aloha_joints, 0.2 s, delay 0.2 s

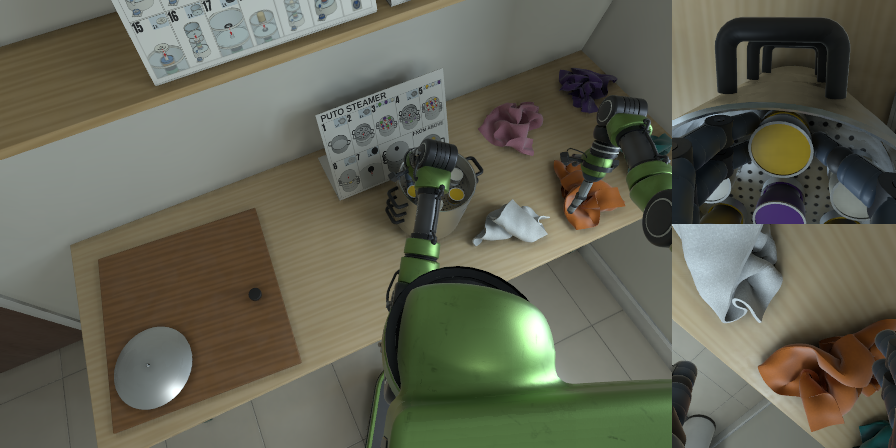R joints -4 58 21 3 -115 4, 696 -173 180, 7 1 -100, 100 0 7, 126, tips 0 -75 146, 12 74 147, -12 74 147. L joints 1 16 93 -17 -79 -150, 599 250 166, -9 -6 -99, 84 53 -11, 35, tips 0 26 145, 12 -26 147, -12 -26 147. Torso joints 733. Base. Camera 13 306 1131, 41 13 -90, 21 -98 -5
[0.012, 0.279, 1.615, -0.298, -1.382, -2.612, 0.28, 0.000, 0.026, 0.145, 0.012, -0.026, 0.147, -0.012, -0.026, 0.147, -0.070, 1.016, 0.371, 0.050, -2.011, 0.075, 1.00, 0.000, -0.075, 0.146, 0.012, 0.074, 0.147, -0.012, 0.074, 0.147, 0.733, 0.000, 0.000, 0.000]

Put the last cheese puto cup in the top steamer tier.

[0.012, 0.279, 1.615, -0.298, -1.382, -2.612, 0.35, 0.000, 0.031, 0.145, 0.012, -0.031, 0.147, -0.012, -0.030, 0.147, -0.070, 1.016, 0.372, 0.050, -2.012, 0.075, 1.00, 0.000, -0.075, 0.146, 0.012, 0.074, 0.147, -0.012, 0.074, 0.147, 0.733, 0.000, 0.000, 0.000]
